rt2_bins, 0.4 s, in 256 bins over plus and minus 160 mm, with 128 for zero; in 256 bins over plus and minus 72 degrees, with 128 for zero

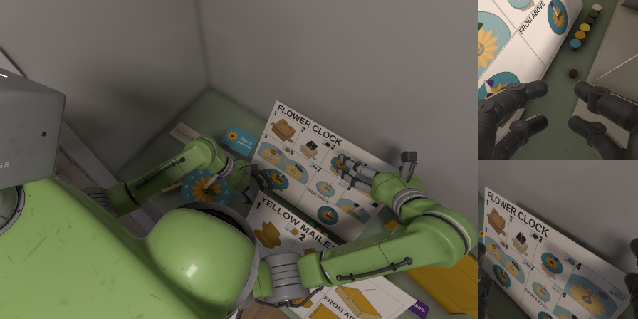R 460 -419 360, 74 35 -57, 43 -90 0, 126, tips 18 -74 147, 18 74 147, -18 74 147, -18 -74 147. L 393 -185 119, 11 -71 -69, -99 -15 0, 22, tips 19 21 146, 18 -17 146, -18 -17 146, -18 18 145. Base. Camera 39 -274 991, 43 21 -88, 40 -92 -2

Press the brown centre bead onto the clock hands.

0 128 128 128 128 128 128 0 128 128 128 128 128 128 128 128 128 128 128 128 126 100 121 122 127 113 204 128 128 128 128 128 128 128 128 128 128 128 128 128 128 128
